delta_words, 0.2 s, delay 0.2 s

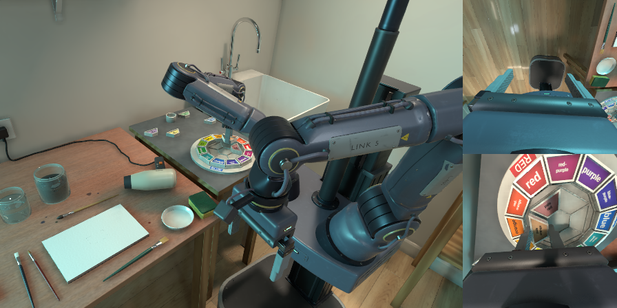R 56 661 1130, -1 100 0, -23 0 -97, 34. L 87 442 362, 0 100 0, -60 0 80, 110. Base. Camera 720, 6 55 83, 99 -10 0

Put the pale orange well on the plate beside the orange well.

R down 10 away 1 cw 1 close 6 L right 0 tipaway 0 B500500500
